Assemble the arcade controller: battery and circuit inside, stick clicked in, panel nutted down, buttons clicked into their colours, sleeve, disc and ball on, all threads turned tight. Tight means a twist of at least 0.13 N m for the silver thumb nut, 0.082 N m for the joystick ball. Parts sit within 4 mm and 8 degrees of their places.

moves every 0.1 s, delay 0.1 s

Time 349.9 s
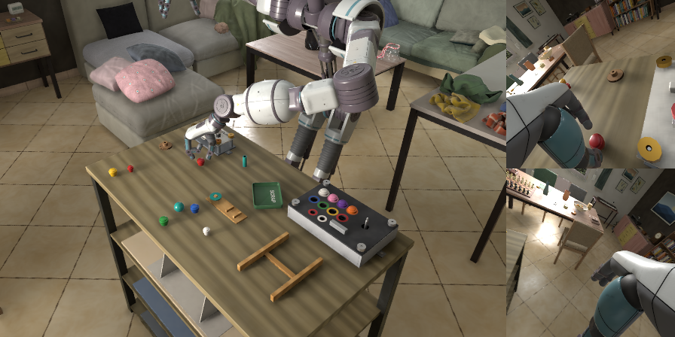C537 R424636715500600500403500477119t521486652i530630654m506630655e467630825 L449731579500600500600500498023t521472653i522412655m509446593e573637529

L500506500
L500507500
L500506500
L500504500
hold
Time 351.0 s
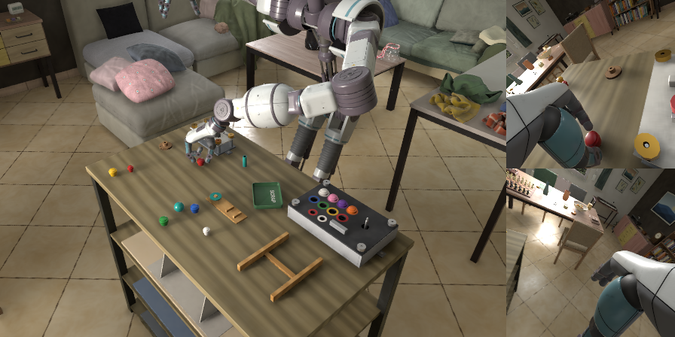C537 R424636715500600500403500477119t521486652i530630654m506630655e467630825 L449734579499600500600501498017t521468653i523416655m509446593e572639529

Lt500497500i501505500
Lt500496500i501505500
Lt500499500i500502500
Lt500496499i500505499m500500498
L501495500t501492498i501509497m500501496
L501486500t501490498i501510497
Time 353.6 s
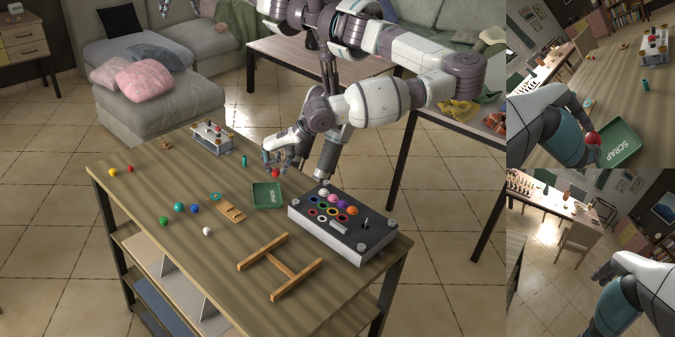C537 R424636715500600500403500477119t521486652i530630654m506630655e467630825 L522708522499600500600501492012t521465653i524421655m509445578e658631539

L546498466500501500500
L545497466
L546499466500501499500
L546501466500501499500
L545504466500501499500
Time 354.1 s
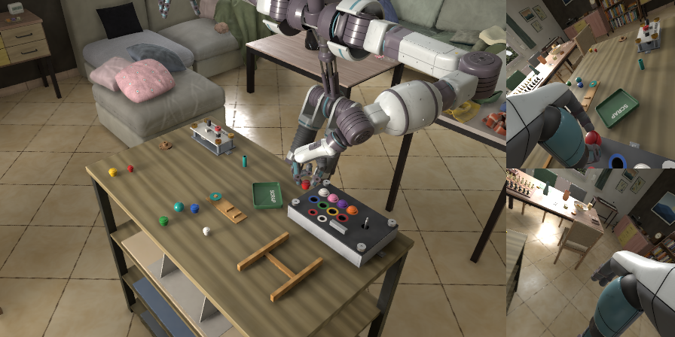C537 R424636715500600500403500477119t521486652i530630654m506630655e467630825 L544707505499600500599501490012t521465653i524421655m509445578e672635547

L545507466500501499500
L542513468500501499500
L537521472
L526525480
L514525489
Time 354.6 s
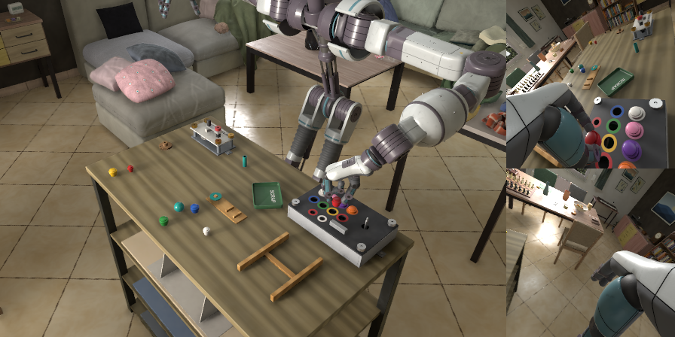C537 R424636715500600500403500477119t521486652i530630654m506630655e467630825 L565714489500600501599500488012t521465653i524421655m509445578e676636550

L504518496
hold
hold
hold
L500500500
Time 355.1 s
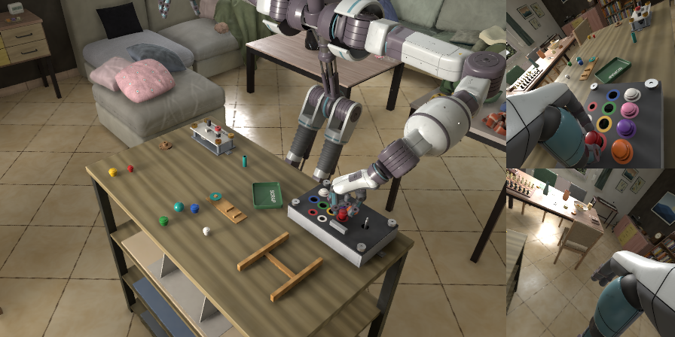C537 R424636715500600500403500477119t521486652i530630654m506630655e467630825 L567719487500600500599500488012t521465653i524421655m509445578e675636550

hold
L500501500t503489498i501510498
L500502501
L500504502
L500506501
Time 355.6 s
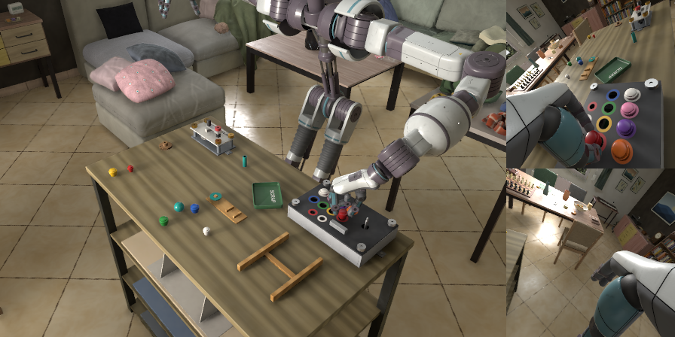C537 R424636715500600500403500477119t521486652i530630654m506630655e467630825 L567720488500600500599500488012t523464653i523420655m509445578e676636550

L500507500
L500507500
hold
hold
hold
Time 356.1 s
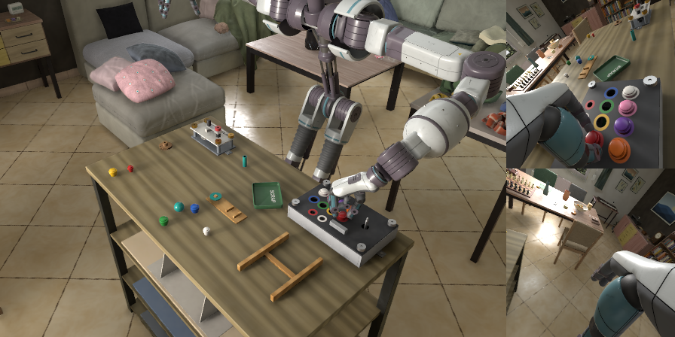C537 R424636715500600500403500477119t521486652i530630654m506630655e467630825 L567722488500600500599500488012t523465653i523421655m509445578e675636549

Lt501495499i501505499
Lt501500500i501500500
L500501500500501500500t500501500i500499500
hold
Lt500501500i499499500
Li500498500
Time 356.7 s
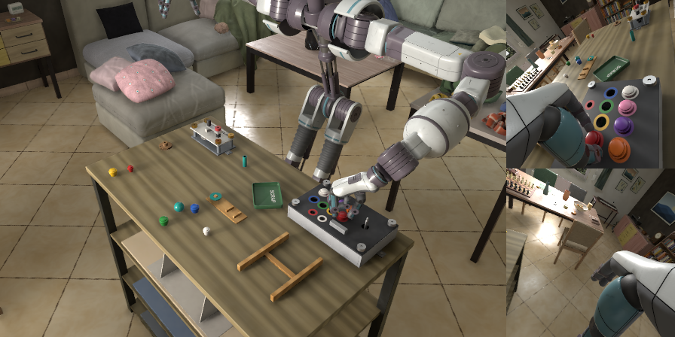C537 R424636715500600500403500477119t521486652i530630654m506630655e467630825 L567722488500600500599500488014t523467654i523420655m509445578e675636549

Lt500504500i499494500m500500501
Lt499504500i499493500m500501507
Lt499505500i499493500m500502509
Lm500502509
L500496500t499502499m500500507
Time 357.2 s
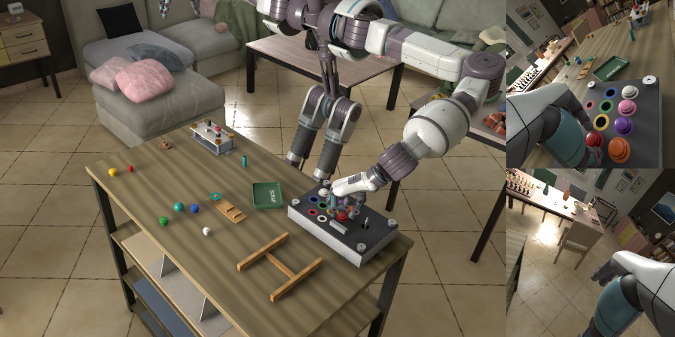C537 R424636715500600500403500477119t521486652i530630654m506630655e467630825 L567722488500600500599500488021t522471653i522413655m509446586e675636549

L500488500m500498504
L500485500t499498500i500501500m500499504
Lt500493500i501506499m500500501
Lt500500501i500502500m499500502
Lt500501500i500501500
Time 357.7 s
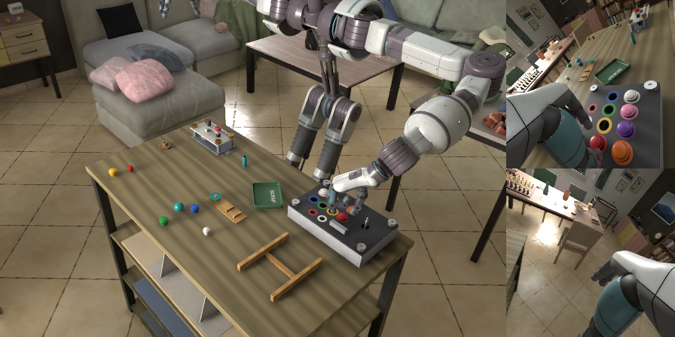C537 R424636715500600500403500477119t521486652i530630654m506630655e467630825 L567718488500600500599500488018t521469653i523415654m509446592e676636550

L500500499t500501500m500500501
hold
hold
L501500500500499500500t500497500i500503500
L501499499t500495500i500505500
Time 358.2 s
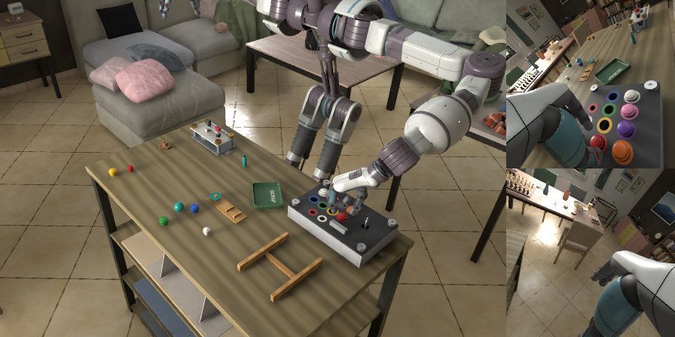C537 R424636715500600500403500477119t521486652i530630654m506630655e467630825 L567718488500600500599500488018t521469653i523415655m509446593e676636550

hold
Lt500496500i501505500
L500501500t500496500i501505500
Li501505500
Lt500496500i501505500
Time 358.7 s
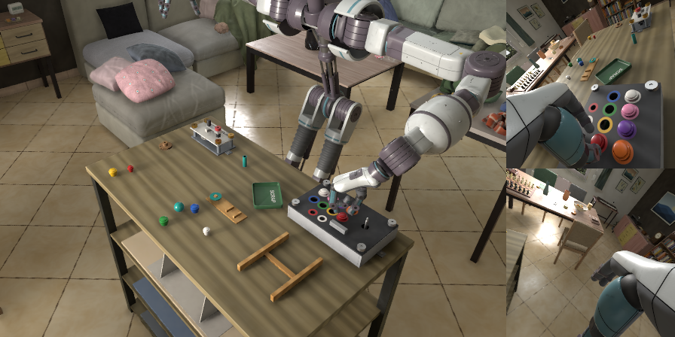C537 R424636715500600500403500477119t521486652i530630654m506630655e467630825 L567718487500600500599500488008t522463653i524423655m509446593e676636550

Lt500496500i500505500
L500501500t500496500i500505500
Lt500496500i500504500
Lt499496500
L500501500t500498499i501503499
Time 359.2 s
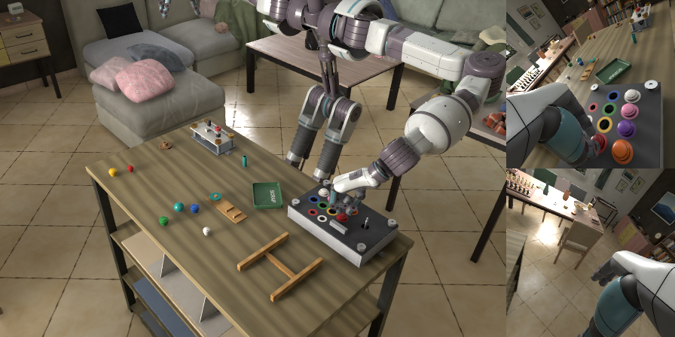C537 R424636715500600500403500477119t521486652i530630654m506630655e467630825 L567718487500600500599500488000t522457653i524429655m509446593e676636550

L500503500t501489497i502512496m500500497
L500506500t500498500i500500501m499500500
L500508500t500494499i500504499m500500499
L500511500t501493498i501505498m500500496
L501515500t500502501i499495501m500500501
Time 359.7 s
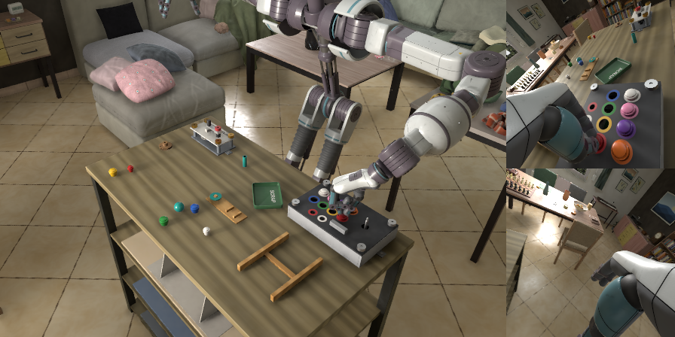C537 R424636716500600500403500477119t521486652i530630654m506630655e467630825 L567720488500600500599500489000t522452652i525435654m509446591e675636550

L502518500i499493502
L502519499i499492502
L501515499t500504501
L501508499t500505502i499495501
L501500499t500506502i499495501
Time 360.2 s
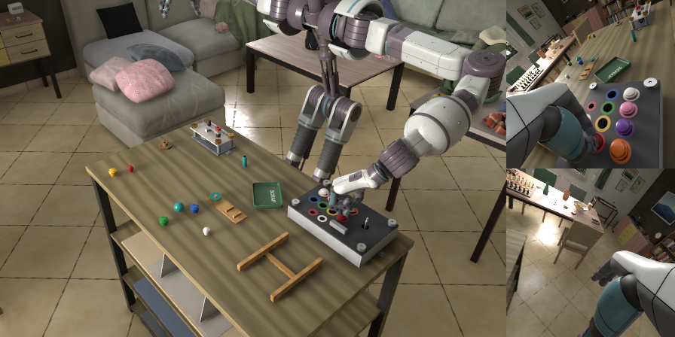C537 R424637716500600500403500477119t521486652i530630654m506630655e467630825 L567720488500600500599500489000t521450652i524430655m508446593e675636550

L500499499t501505502i500497501
L500499499t501499500i501505499m500500498
Lt501492498i502511497m500501496
hold
Lt500496499i501505499m500500496
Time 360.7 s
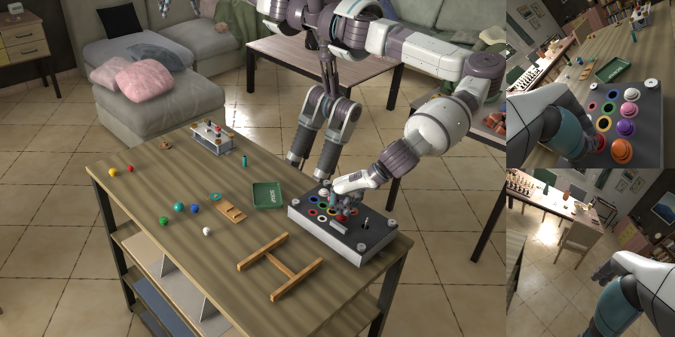C537 R424636715500600500403500477119t521486652i530630654m506630655e467630825 L567720487500600500599500488000t522449652i525432654m508447589e676636550

L498497500t500500499i500501499m500500498
L494489500t500509501i499492501m500500501
L481484501500498500500t499519501i497483501m500499504
L465484502500497500500t499521501i497481501m500500503
L451489503500496500500m500500503
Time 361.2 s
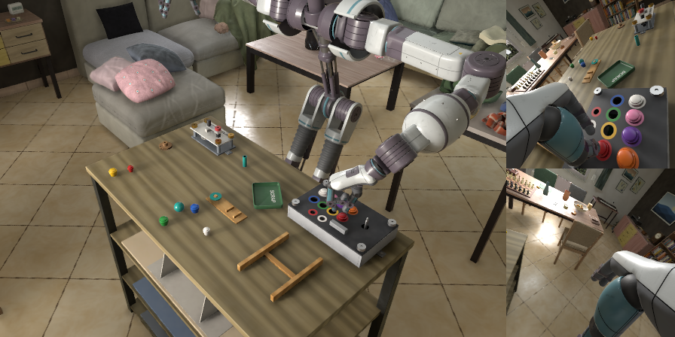C537 R424636715500600500403500477119t521486652i530630654m506630655e467630825 L561715488500600500600500491013t521465653i523418655m508446591e673635548

L443494502500495500500m500500502
L441499502500494500500
L441501503500494500500
L442501503500494501500e462495479
L441501503499494501500e458493479
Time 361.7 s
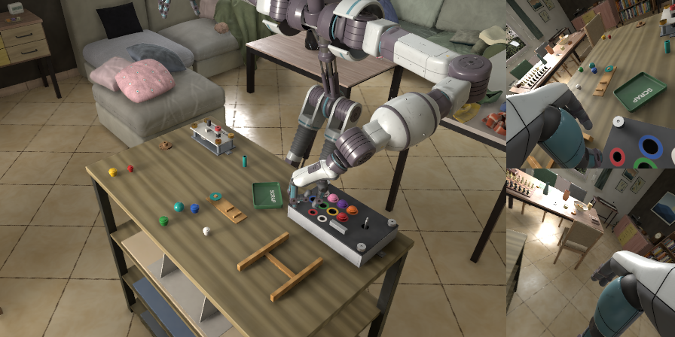C537 R424636715500600500403500477119t521486652i530630654m506630655e467630825 L532714490500600501600500500023t521472653i522412655m508446593e655634537

L441502502499493500500
L441503502499493500500
L441504502500493500500
L441504502500493501500
L441503502499493501500e449492487
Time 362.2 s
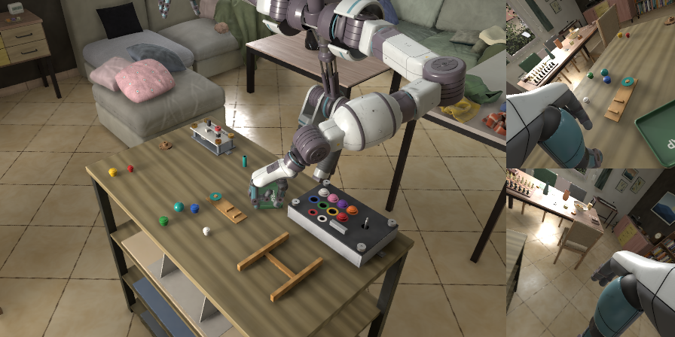C537 R424636715500600500403500477119t521486652i530630654m506630655e467630825 L502715492501600502599499512023t521472653i522412655m508446593e631631528

L442503502499493501500
L441502503499493500500
L441504503499492500500
L441504502499493500500
L442503501499493501500e444496499
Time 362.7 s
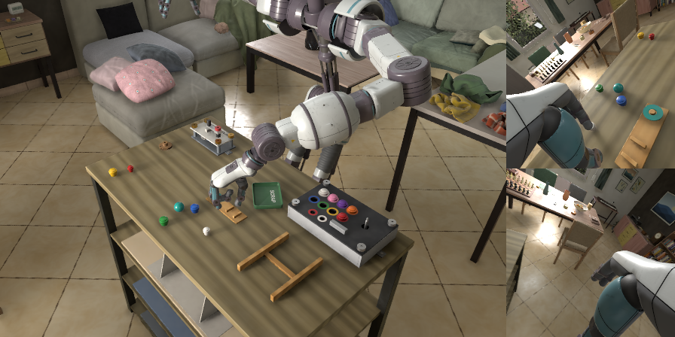C537 R424636715500600500403500477119t521486652i530630654m506630655e467630825 L473716494500600501597499524023t521472653i522412655m508446593e604629525

L442504502499493501500e441497501
L441503502499493500500e442498505
L441506502499494500500e440504507
L441506501499494501500e440506510
L444512501499495501500e442509513
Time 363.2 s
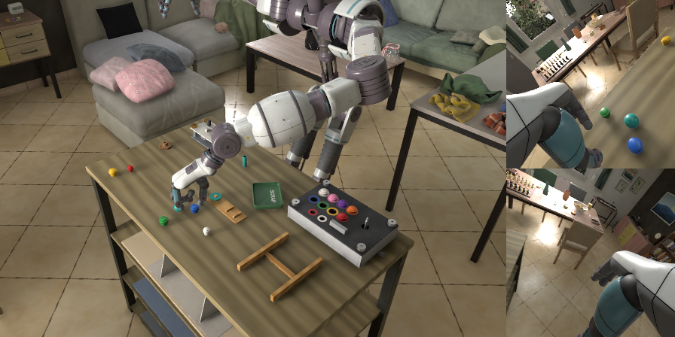C537 R424636715500600500403500477119t521486652i530630654m506630655e467630825 L443719496500600502594499534023t521472653i522412655m508446593e575630528

L449515501499495500500
L460518500499496500500
L475520500
L490516499
L498509499
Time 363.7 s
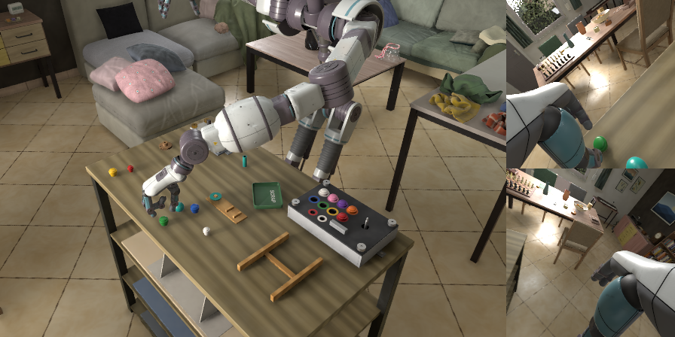C537 R423636715500600500403500477119t521486652i530630654m506630655e467630825 L426727497500600501592499539023t521472653i522412655m508446593e555637535

L501501498499499501500
hold
hold
L500501500
L500503500
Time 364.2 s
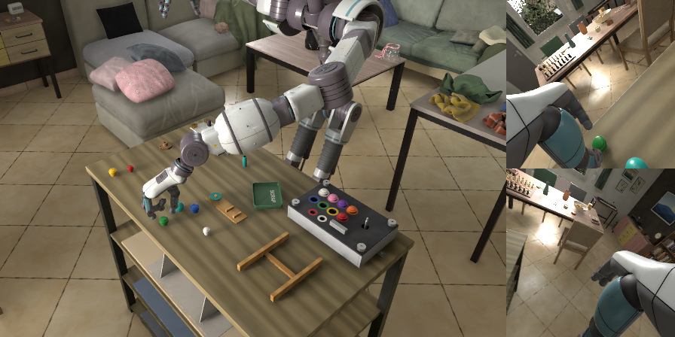C537 R424636715500600500403500477119t521486652i530630654m506630655e467630825 L426728497500600501592500540023t521472653i522412655m508446593e555637535

L501505500499501500500
L501506501
L500506501
L500506501
L500507500
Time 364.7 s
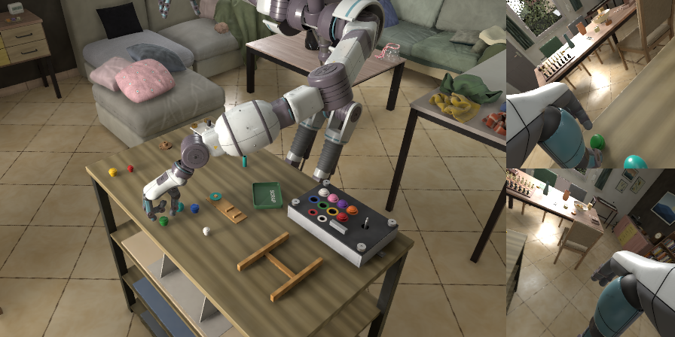C537 R424636715500600500403500477119t521486652i530630654m506630655e467630825 L426730497499600500592501539023t521472653i522412655m508446593e555638535

L500507500
L500507500
L500506500
L500506499
L500505500
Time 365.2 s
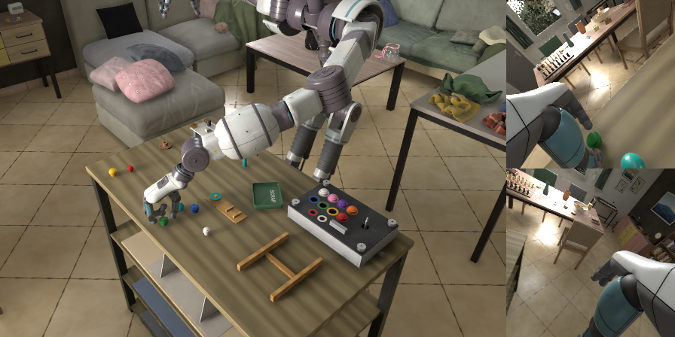C537 R424636715500600500403500477119t521486652i530630654m506630655e467630825 L426734497500600500592501539023t521472653i522412655m508446593e555640535

L500503500
hold
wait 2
L500500500500500499500t500497500i500504500
Lt501494500i501506500
Lt500495500i501506500
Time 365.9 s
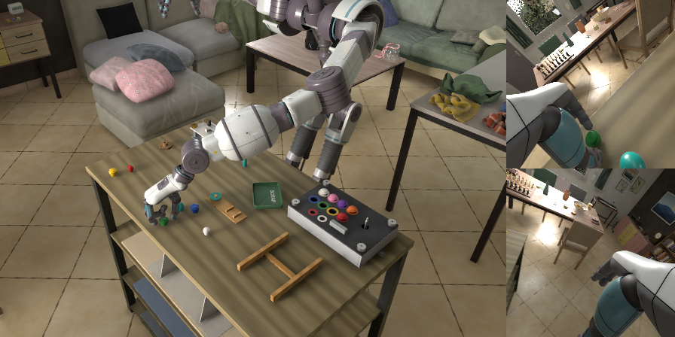C537 R424636715500600500403500477119t521486652i530630654m506630655e467630825 L426734497500600500592500539019t521470653i523415655m508446593e554641535

L500500501501500500500t500495500i501506500
Lt500496500i501506500
L500500500t500496500i500506500
Lt500498500i500504499
Lt501494498i501507497m500500497
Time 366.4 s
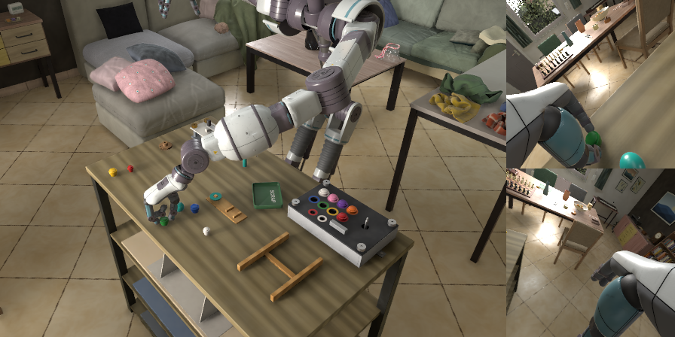C537 R424636715500600500403500477119t521486652i530630654m506630655e467630825 L426734497500600501592500539013t521466654i523421656m508446593e554641535

Lt501490497i502510496m500501496
L501495500t501489497e500493500
L502485500i501510498m500500496
L512475501500501500500m500500496
L530474502500502500500m500500496
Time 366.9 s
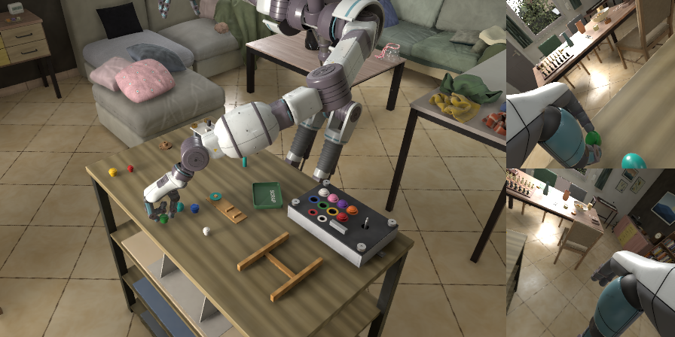C537 R423636715500600500403500477119t521486652i530630654m506630655e467630825 L428729497500600501592500538011t521466653i523422655m508446587e557637534

L547477502500503500500m500500496
L556479503500504500500e560479483
L560485504501504500500m500500496e562482486
L560488504501505500500e563487490
L560489504501505499500m500499497e562493493
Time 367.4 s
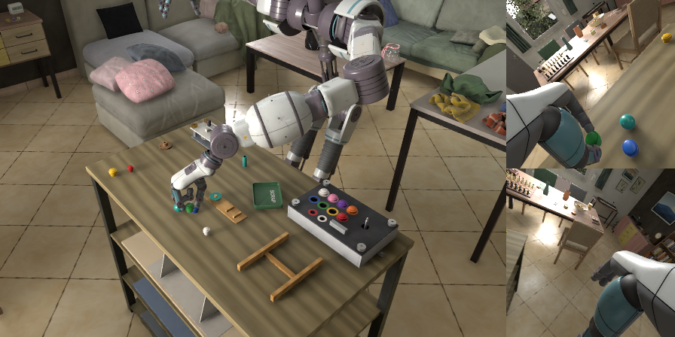C537 R424636715500600500403500477119t521486652i530630654m506630655e467630825 L454720498500600500594500533011t521466653i523422655m509446581e585628526

L560489504501505499500e562494497
L561492504501505499500e561499499
L561491503501506500500m500499499e563498503
L562492504501506499500e562500506
L562491503501506500500e561501509
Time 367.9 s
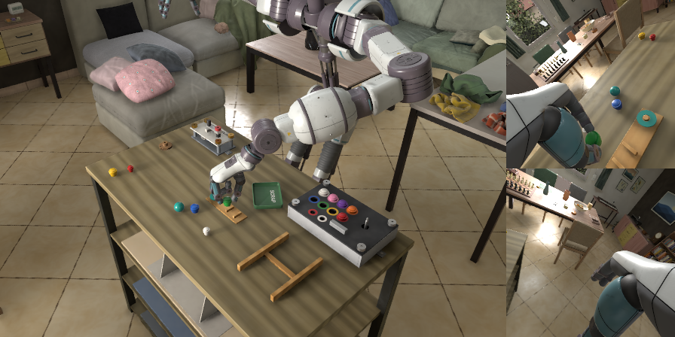C537 R424636715500600500403500477119t521486652i530630654m506630655e467630825 L484715499500600500597500524012t521466653i523422655m509445579e616626526

L561492504501506499500
L561493504501505499500
L560491504501505499500
L561492503501505500500
L561492503501506500500
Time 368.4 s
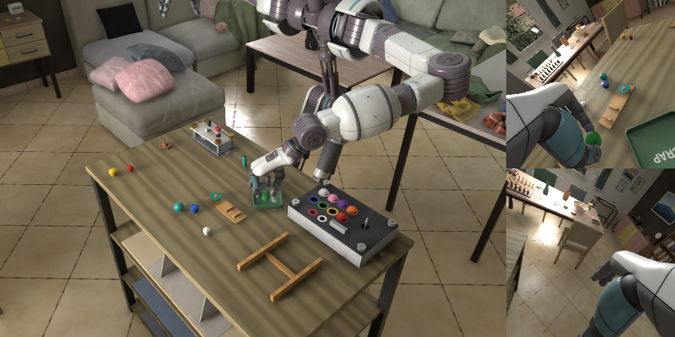C537 R424636715500600500403500477119t521486652i530630654m506630655e467630825 L513711501500600500599500515012t521466653i523422655m509444579e646629533

L562494503501505499500
L561496504501505499500
L561500504501505499500
L558506503501505500500
L553515503501504499500
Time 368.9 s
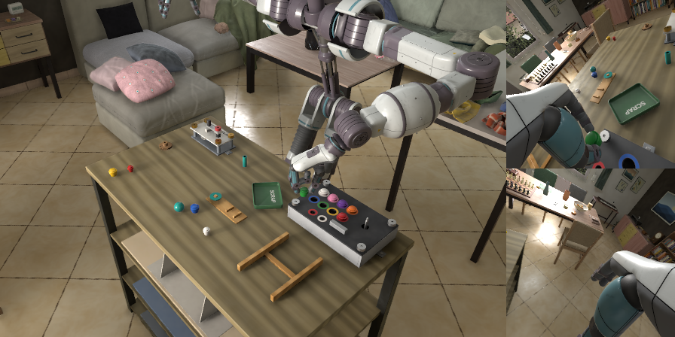C537 R424636715500600500403500477119t521486652i530630654m506630655e467630825 L543710502500600500600500507012t521466653i523422655m509444579e671634546

L540522502
L522524501500502499500
L508520500500501500500
hold
hold
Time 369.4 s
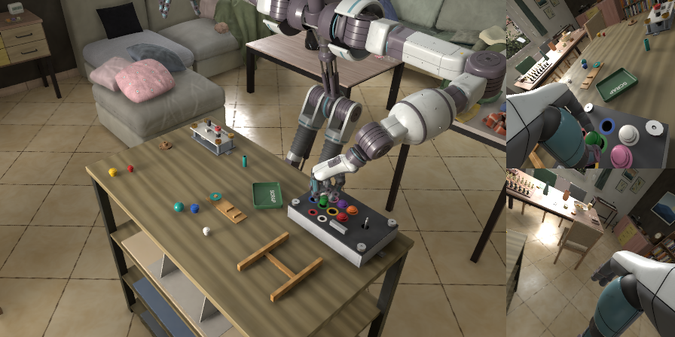C537 R424636715500600500403500477119t521486652i530630654m506630655e467630825 L554719502500600500600500504012t521466653i523422655m509444579e677636551

hold
hold
L500501500
L500503500
L500506500
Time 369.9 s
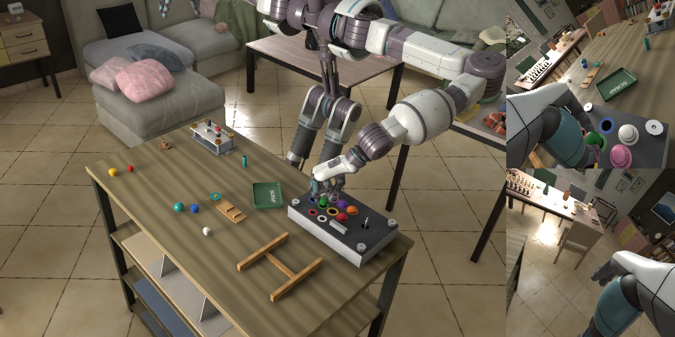C537 R424636715500600500403500477119t521486652i530630654m506630655e467630825 L554719502500600500600500504012t521466653i523422655m509444579e677636551

L500507500
L500507500
L500506500
L500504500
L500502500
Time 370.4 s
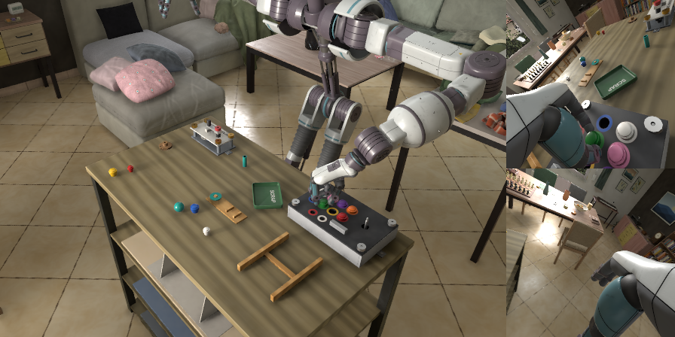C537 R424636715500600500403500477119t521486652i530630654m506630655e467630825 L554722502500600500600500504012t521466653i523422655m509444579e676636550

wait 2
Lt500495499i501505499
Lt500501500i500501500
Li500499500
hold
Lt500501500i500499500
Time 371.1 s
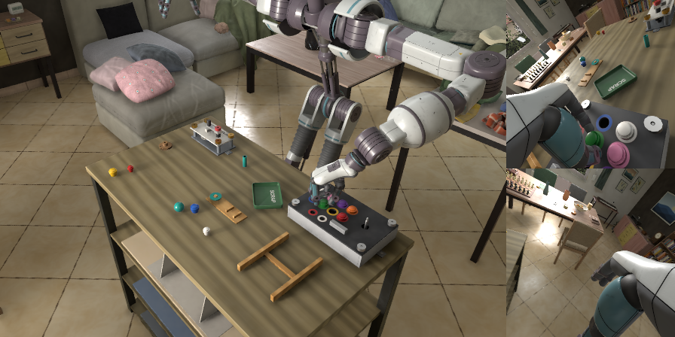C537 R424636715500600500403500477119t521486652i530630654m506630655e467630825 L554722502500600500600500504014t521467653i523421655m509444579e676636550

Li499498500
Lt500504500i499495500
Li499495500
L500500500t500502500i499495500
Lt500499500
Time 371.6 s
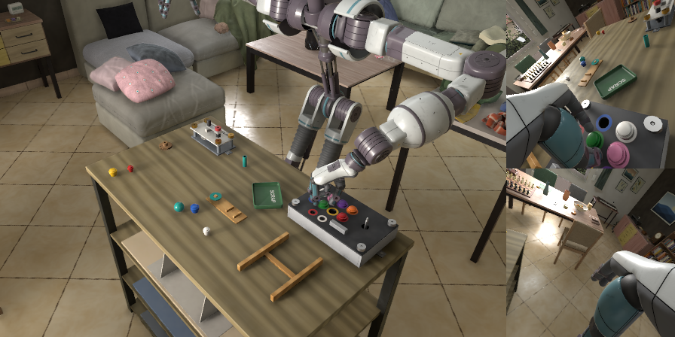C537 R424636715500600500403500477119t521486652i530630654m506630655e467630825 L554722502500600500600500504020t521471653i523417655m509444579e676636550

L500496500t501498500
L500488500i500499500
L500485500t500499500i500499500m500501504
L500490500m500501508
Lm500502509
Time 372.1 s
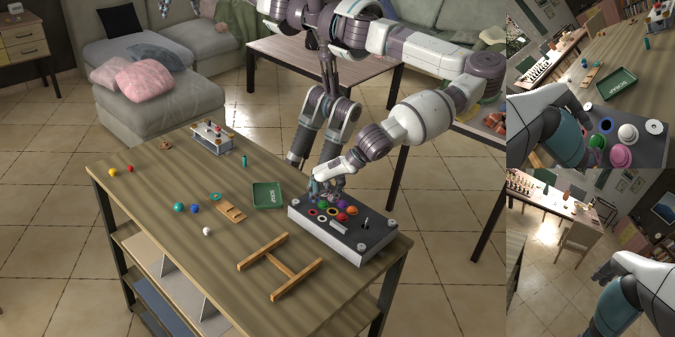C537 R424636715500600500403500477119t521486652i530630654m506630655e467630825 L554718502500600500600500504019t522469653i522414655m509445581e677636551

Li500501500m500500504
Li500501500m500500503
Lt500499500i500502500m500499506
L501500500t500496500i501505500
Lt500496500i501506500
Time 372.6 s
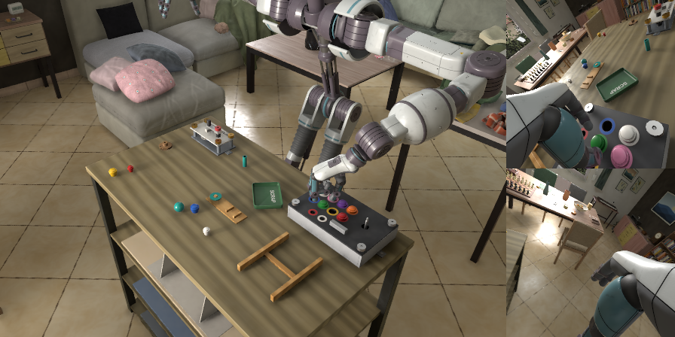C537 R424636715500600500403500477119t521486652i530630654m506630655e467630825 L554718502500600500600500504018t521469653i523415655m509446591e677636551

Lt500496500i501506500m500500501
Lt500496500i500505500
L500501499i500505500
Lt500496500i501505500
Lt500496500i501506500
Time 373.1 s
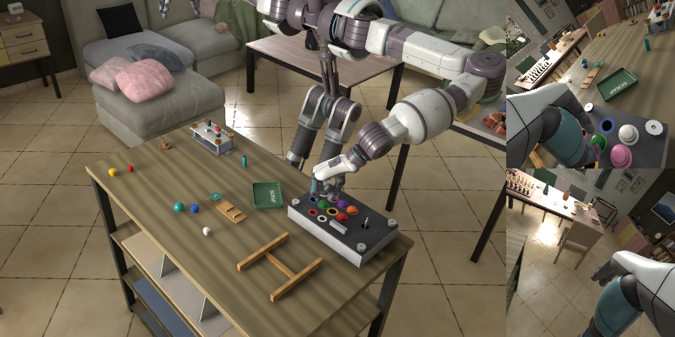C537 R424636715500600500403500477119t521486652i530630654m506630655e467630825 L555718502500600500600500504008t522463653i524424655m509446593e677636551

Lt500496500
Lt500496500i500503500
Lt500496500
L500501500t500496500
Lt500498499i501504499m500500499
